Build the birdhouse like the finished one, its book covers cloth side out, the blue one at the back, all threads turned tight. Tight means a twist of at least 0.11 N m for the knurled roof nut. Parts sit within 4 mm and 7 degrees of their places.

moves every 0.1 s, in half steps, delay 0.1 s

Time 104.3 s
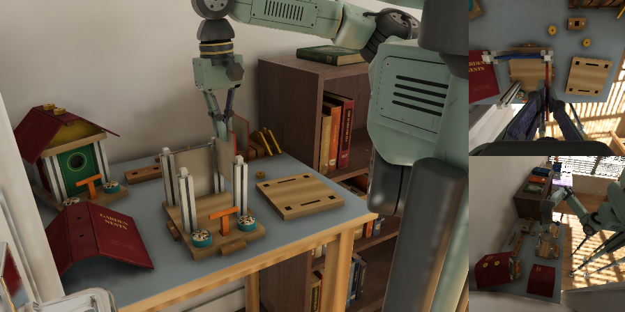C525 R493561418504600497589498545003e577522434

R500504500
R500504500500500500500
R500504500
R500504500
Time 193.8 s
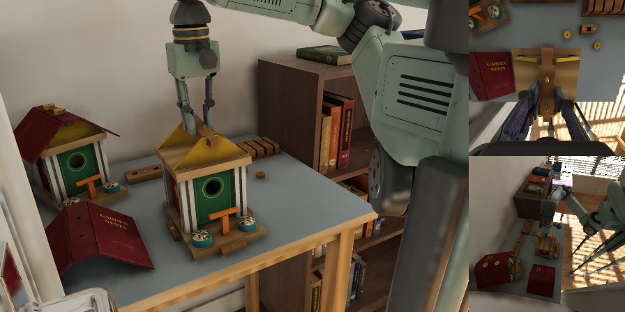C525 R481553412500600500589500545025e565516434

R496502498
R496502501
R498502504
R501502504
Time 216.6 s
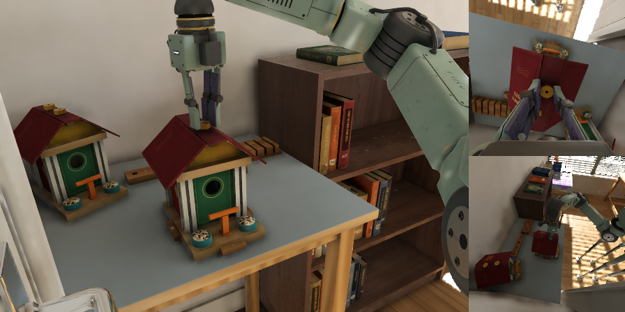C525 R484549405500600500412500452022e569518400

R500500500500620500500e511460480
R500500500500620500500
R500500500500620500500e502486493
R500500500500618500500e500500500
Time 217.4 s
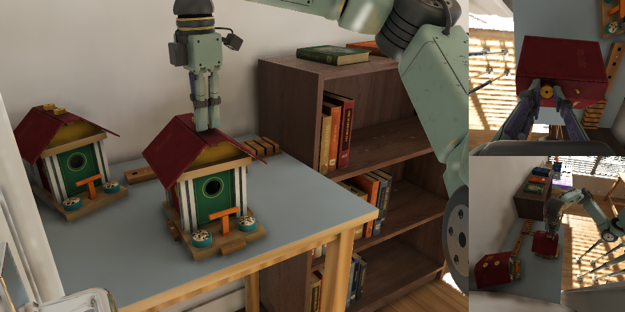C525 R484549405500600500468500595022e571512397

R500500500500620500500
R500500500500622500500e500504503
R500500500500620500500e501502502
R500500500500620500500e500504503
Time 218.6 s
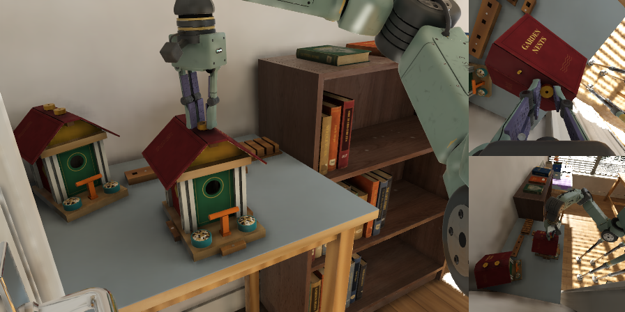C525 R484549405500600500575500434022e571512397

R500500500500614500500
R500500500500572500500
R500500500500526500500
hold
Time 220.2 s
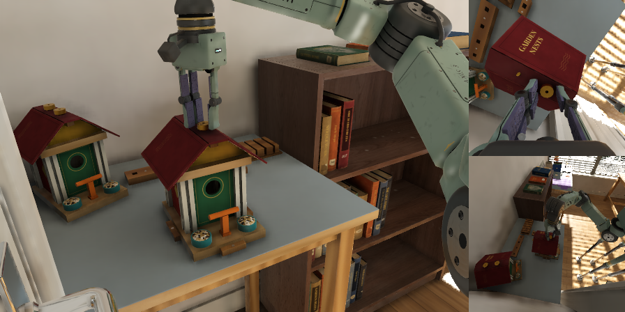C525 R484549405500600499593500465034e569519401

R500500500500376500500e492514507
R500502500502380499500e496502501
R500500500502376499500e500492497
R499500498500378500500e497500500
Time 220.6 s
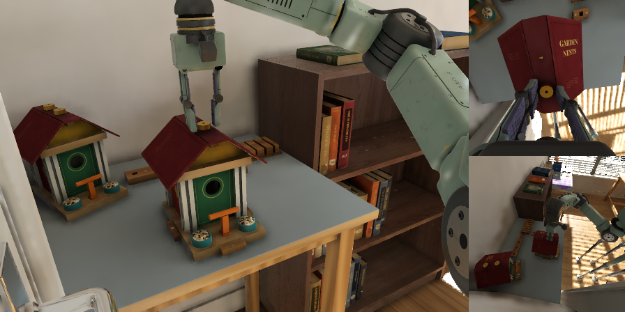C525 R484549405500600500591500542034e568521402

R500500500500380500500e502496499
R500500500500380500500e500502500
R500500500500380500500e502496499
R500500500500376500500e498502501
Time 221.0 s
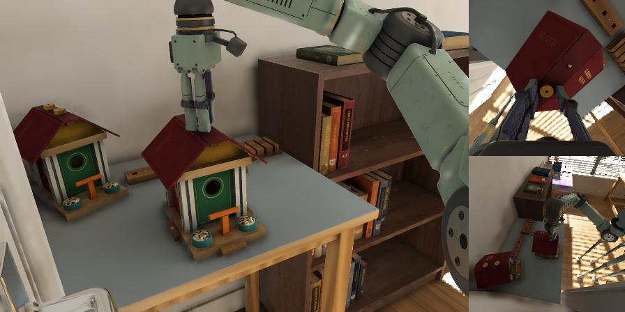C525 R484549405500600500525500597034e568521402

R500500500500376500500e498502501
R500500500500376500500e500502500
R500500500500378500500e499498498
R500500500500378500500e500498500
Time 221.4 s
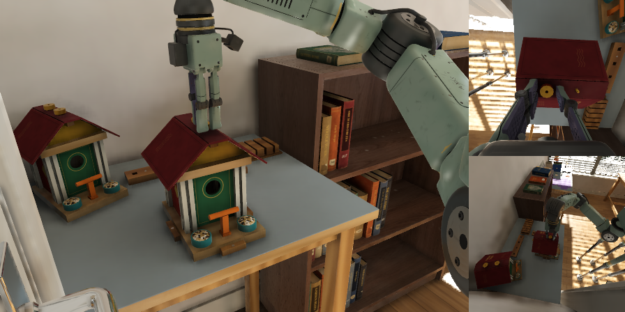C525 R484549405500600500439500579034e568521402

R500500500500380500500e500498500
R500500500500378500500e502498499
R500500500500376500500e498506501
R500500500500378500500e500500500
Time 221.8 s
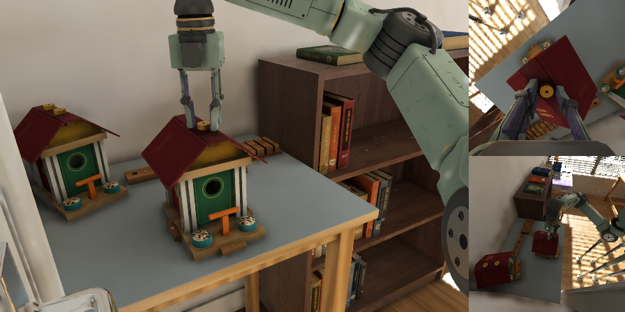C525 R484549405500600500400500503034e568521401

R499500498500378500500e498502501
R500500500500378500500e502496499
R500500500500378500500e500508503
R500500500500386500500
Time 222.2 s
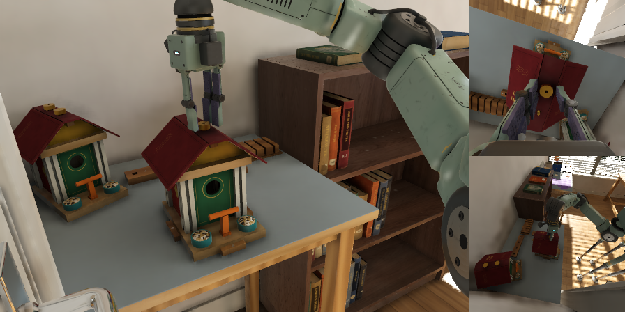C525 R484549405500600500436500423034e568521402

R499502498500430500500e492518507
R500502500500472500500
hold
R500498500
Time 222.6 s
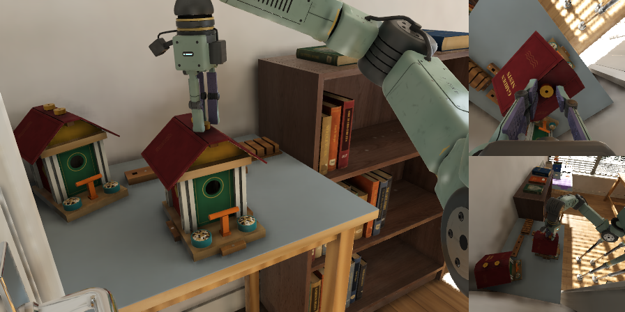C525 R484549405500600500475500403034e567524403

R498500501500510500466
R500500500500550500500
R500500500500596500500e512472490
R500500500500620500500
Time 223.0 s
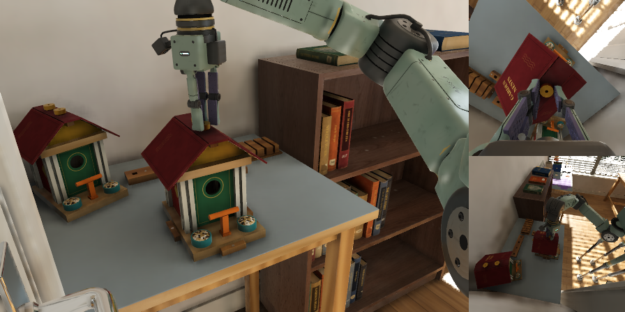C525 R484549405500600500442500419024e568521402

R500500500500620500500e514462483
R500500500500622500500
R500500500500620500500e511458480
R500500500500624500500e505474488
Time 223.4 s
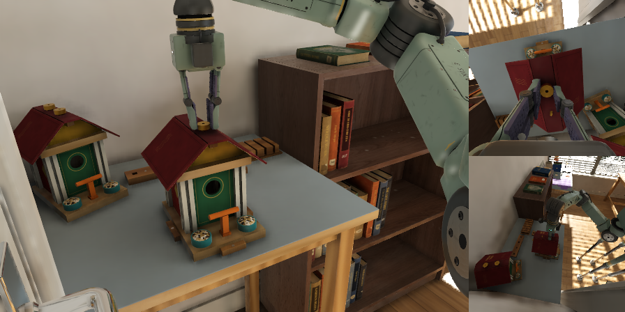C525 R484549405500600500400500494023e571513398

R500500500500616500500
R498500501500590500500e500494497
R500500500500558500500e498508504
R500500500500544500500e497514508
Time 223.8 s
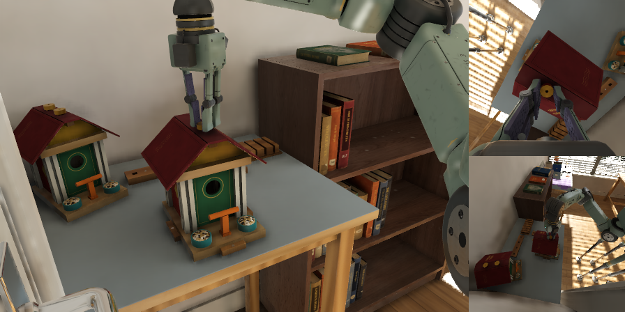C525 R484549405500600500418500557023e571512397

R500500500500540500500
R500500500500540500500
R500500500500546500500
R500500500500574500500e497500500
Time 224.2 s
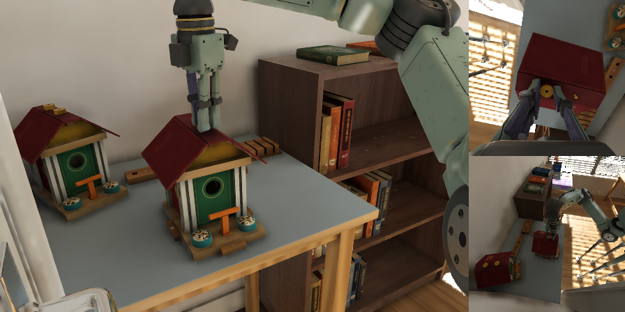C525 R484549405500600500435500576023e571512398

R498500501500604500500e495508504
R498500501500618500500
R500500500500622500500e499498498
R500500500500622500500
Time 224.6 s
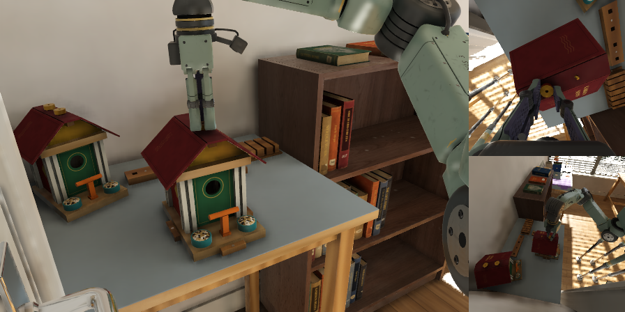C525 R484549405500600500505500600023e571512397

R500500500500616500500e498508504
R500498500500590500500
R500500500500560500500
R501500502500544500500
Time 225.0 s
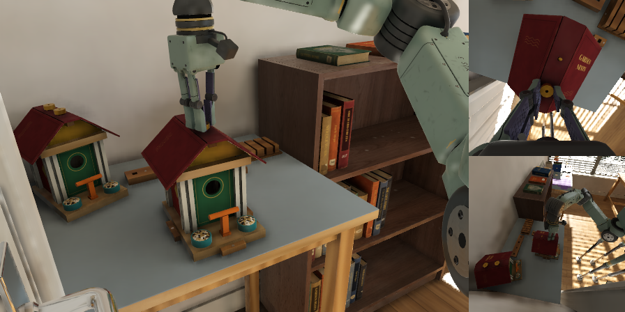C525 R484549405500600500573500568023e571512397

R500498500500542500500e500500500
R500498500500540500500e497514508
R500500500500546500500
R500500500500574500500e502498499
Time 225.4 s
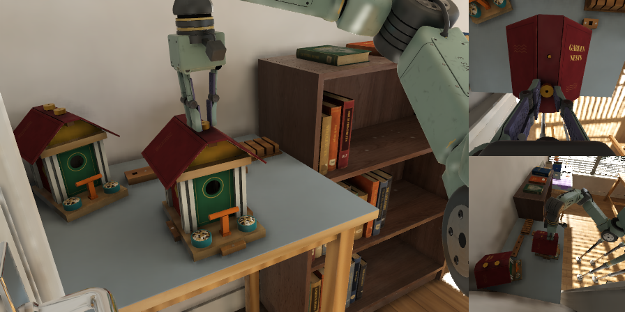C525 R484549405500600500589500546023e571513398

R500498500500604500500e500496497
R500498500500620500500e501504502
R500498500500622500500
R500500500500620500500e502498499
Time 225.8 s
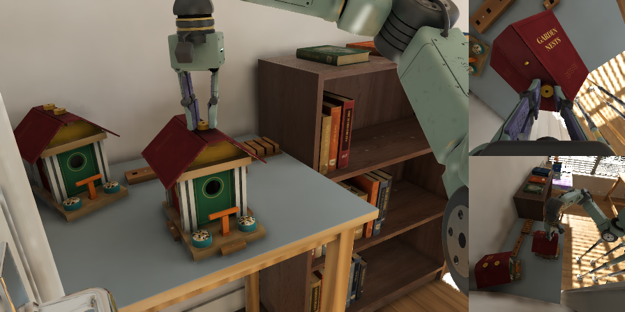C525 R484549405500600499593500463023e571512397

R501500502500624500500
R498500501500622500500
R500498500500616500500
R500498500500572500500
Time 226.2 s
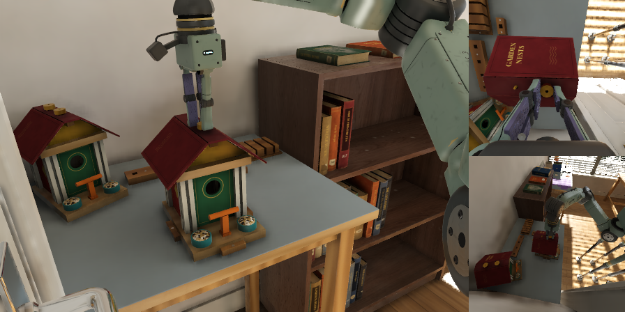C525 R484549405500600500540500408023e571510396

R501498502500528500500
hold
hold
hold
hold
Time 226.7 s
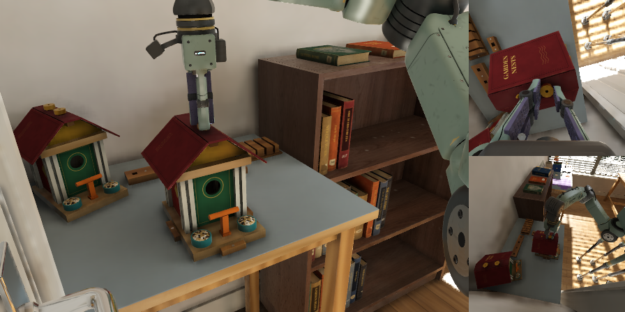C525 R484549405500600499519499402023e572507394

hold
hold
hold
hold
R502498499500450500511
